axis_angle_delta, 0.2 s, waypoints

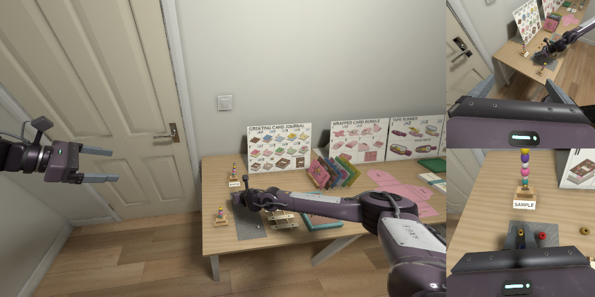R 588 -156 50, 67 11 -73, 15 -99 0, 15. L 497 277 419, 39 -68 -62, -88 -47 -5, 110. Base. Camera 141 -11 734, 77 -11 -63, -14 -99 0

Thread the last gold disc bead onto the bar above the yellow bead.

right position: -0.7 0.7 4.9; rotation: -0.01 0.01 1.00 4.5; gripper: 0.0
left position: 0.0 0.0 0.0; rotation: 0.61 -0.75 0.25 0.1
base: 0.0 0.0 0.0
